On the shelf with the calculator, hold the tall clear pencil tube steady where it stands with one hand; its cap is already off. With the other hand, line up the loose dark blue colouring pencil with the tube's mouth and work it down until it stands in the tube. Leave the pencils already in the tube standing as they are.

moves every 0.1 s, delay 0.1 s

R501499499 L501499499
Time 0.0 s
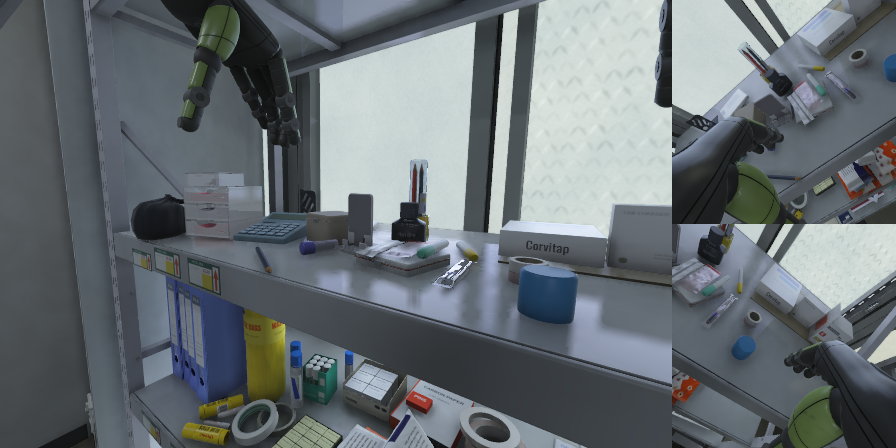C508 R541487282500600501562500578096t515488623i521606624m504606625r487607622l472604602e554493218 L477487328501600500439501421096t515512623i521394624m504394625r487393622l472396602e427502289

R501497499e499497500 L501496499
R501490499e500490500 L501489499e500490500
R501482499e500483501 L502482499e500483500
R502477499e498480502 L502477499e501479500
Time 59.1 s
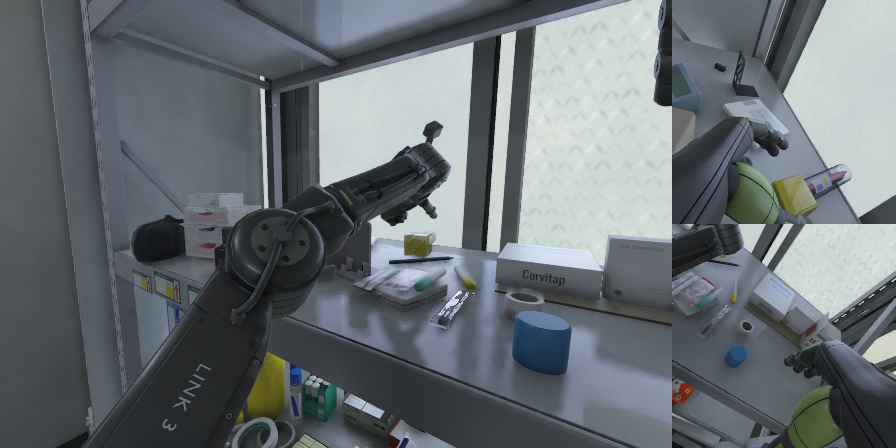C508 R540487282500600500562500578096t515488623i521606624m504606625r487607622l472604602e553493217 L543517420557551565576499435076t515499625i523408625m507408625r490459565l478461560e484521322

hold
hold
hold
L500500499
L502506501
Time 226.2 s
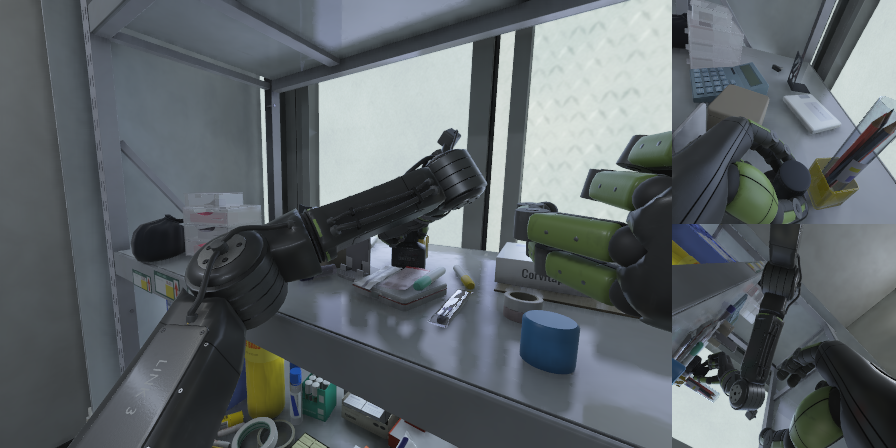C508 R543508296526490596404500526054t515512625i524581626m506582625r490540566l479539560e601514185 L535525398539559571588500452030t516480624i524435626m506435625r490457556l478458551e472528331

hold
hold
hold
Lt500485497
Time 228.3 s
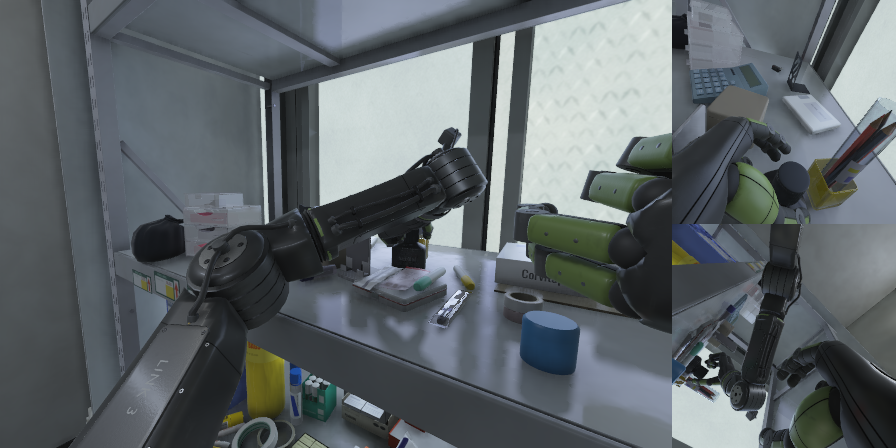C508 R543508296526490596404500526054t515512625i524581626m506582625r490540566l479539560e601514185 L535525398539559571588500452061t515491625i524415626m507416625r490459565l478460558e473528331

L499478496502499499500l501501501
L499472495502500499500
L498469494502500499500
L495469493503500499500
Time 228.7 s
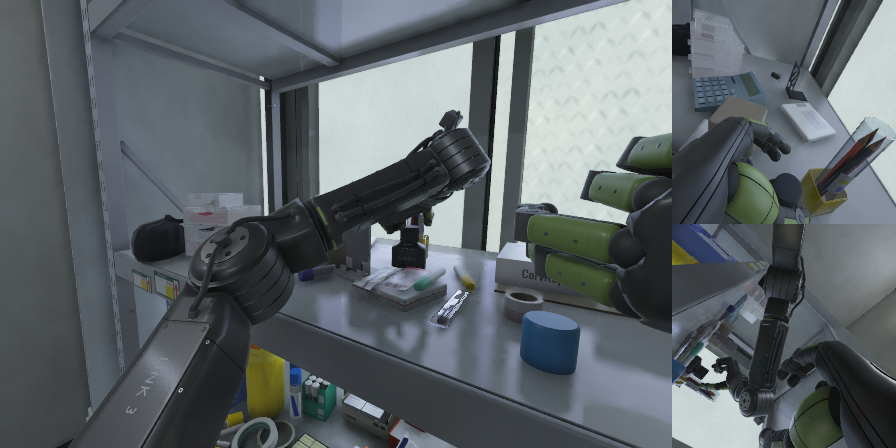C508 R543508296526490596404500526054t515512625i524581626m506582625r490540566l479539560e601514185 L535517397539557572588500453061t515491625i524415626m507416625r490460566l479461559e475525328

L490470491503501498500t500509500i500491500m500490500
L481473486504503497500t500521498i500482500m500478500e479490496
L472476480506504496500i500484499e462492500
L463481476506506496500i500490498e451498504
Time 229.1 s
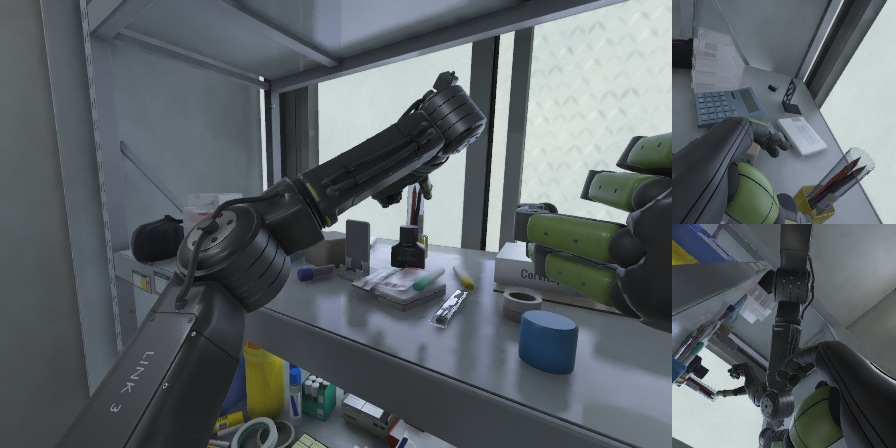C508 R543508296526490596404500526054t515512625i524581626m506582625r490540566l479539560e601514185 L530504393542553574587500451081t515501625i524405626m507405626r490460566l479461560e471520325

L458484474506507496500e447504504
L455488475506507496500e447509502
L455491477505507497500i500496499e449512500
L454495480503507497500e451516498
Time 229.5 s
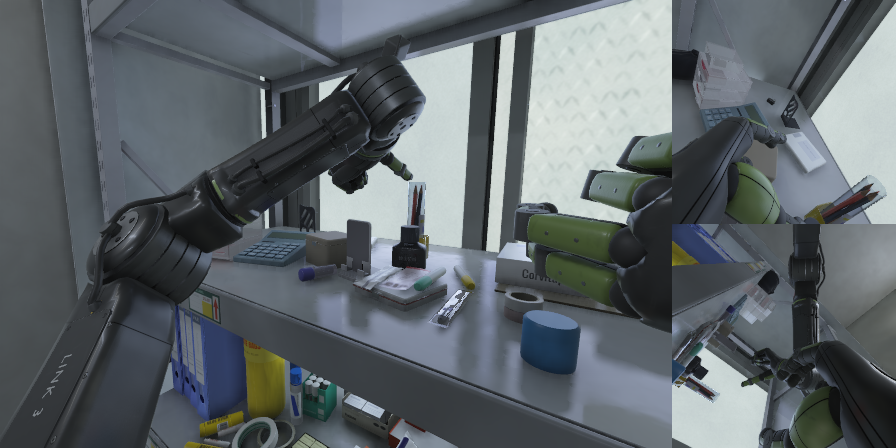C508 R543508296526490596404500526054t515512625i524581626m506582625r490540566l479539560e601514185 L514497383552542574582500443096t515512623i524398625m507394626r490460566l479461560e449521327

L452498482502507498500e452520497
L451499483502506499500e455522495
L452500484502506499500
L456501485502506498500
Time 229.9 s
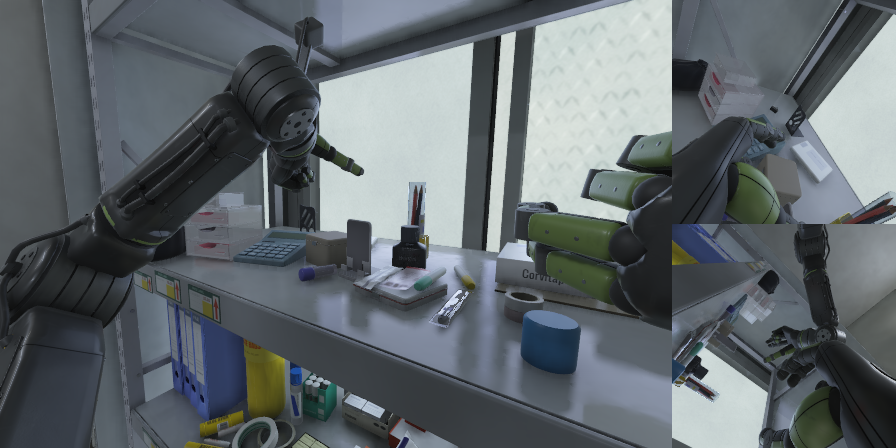C508 R543508296526490596404500526054t515512625i524581626m506582625r490540566l479539560e602514185 L493496375561537570576500435096t515512623i524395624m507394626r490460566l479461560e427530325

L462500487501505499500
L472499490501503500500
L483499493501502500500
L494499496
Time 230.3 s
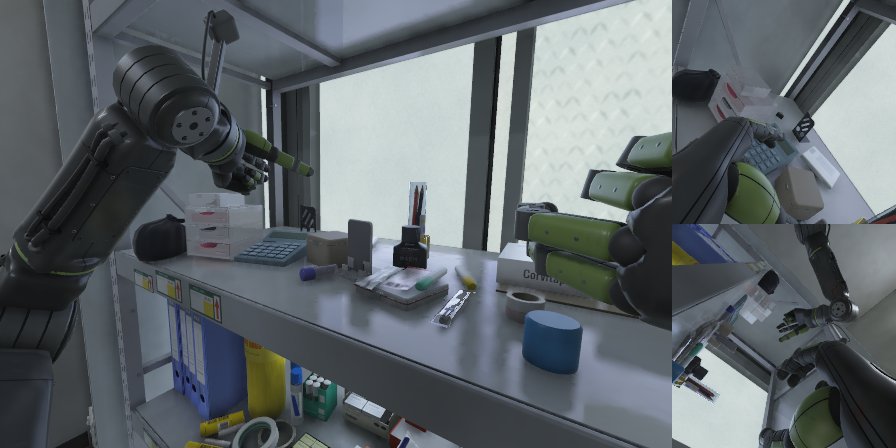C508 R543508296526490596404500526054t515512625i524581626m506582625r490540566l479539560e602514185 L476496370566534566571500429096t515512623i524394624m507394625r490460566l479461560e415539323

hold
hold
hold
hold
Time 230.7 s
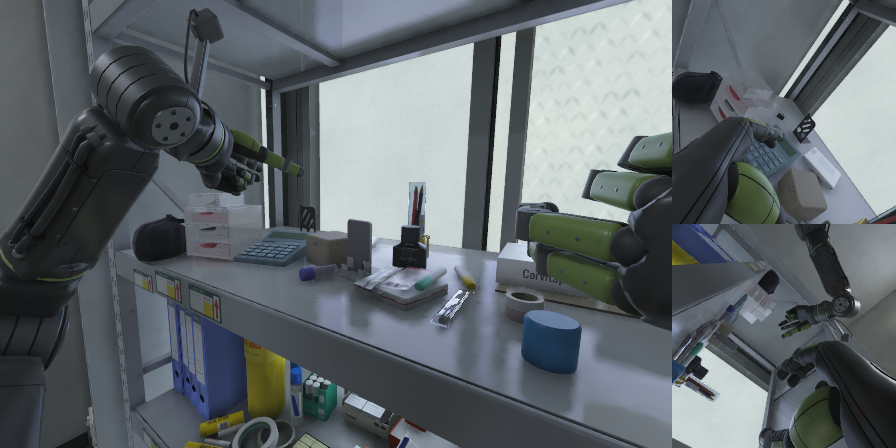C508 R543508296526490596404500526054t515512625i524581626m506582625r490540566l479539560e602514185 L475496369567534566570500428096t515512623i524394624m507394625r490460566l479461560e414540322

L500499498
L501499498
hold
L502499498
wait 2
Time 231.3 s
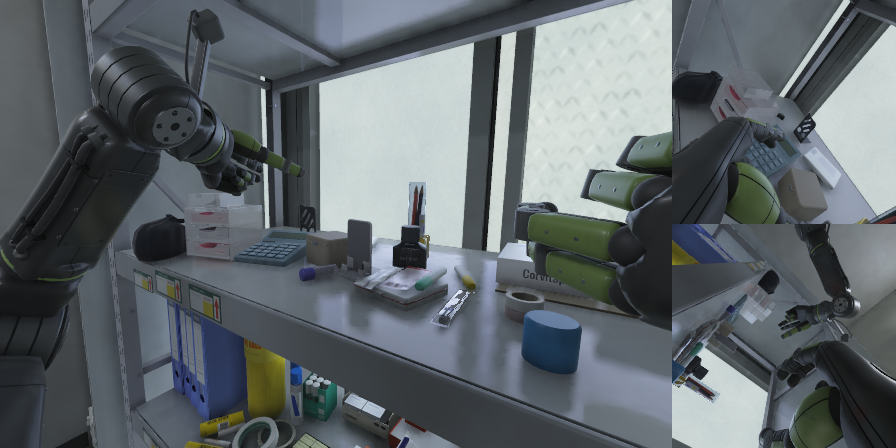C508 R543508296526490596404500526054t515512625i524581626m506582625r490540566l479539560e602514185 L475497369567534566570500429096t515512623i524394624m507394625r490460566l479461560e414540322

hold
hold
hold
hold
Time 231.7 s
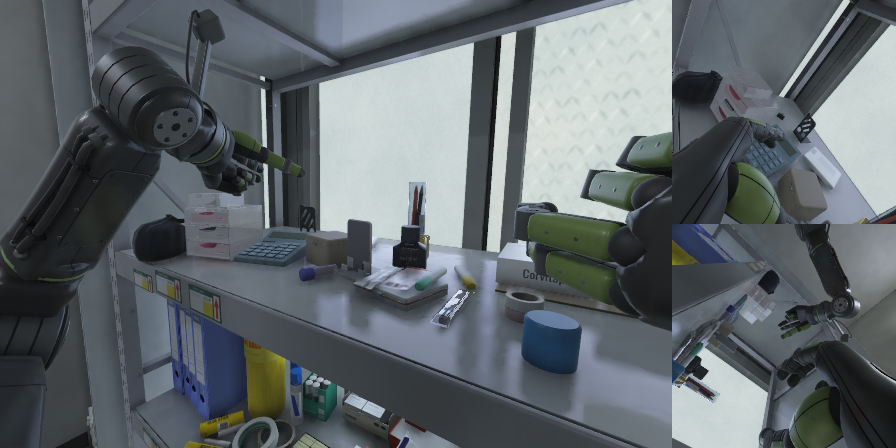C508 R543508296526490596404500526054t515512625i524581626m506582625r490540566l479539560e602514185 L475497369567534566570500429096t515512623i524394624m507394625r490460566l479461560e414540322

hold
hold
hold
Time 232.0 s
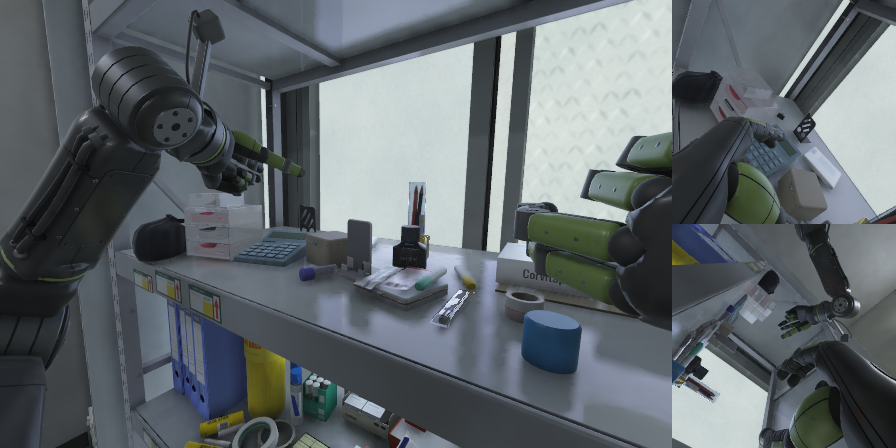C508 R543508296526490596404500526054t515512625i524581626m506582625r490540566l479539560e602514185 L475497369567534566570500429096t515512623i524394624m507394625r490460566l479461560e414540322

hold
hold
hold
hold
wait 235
done
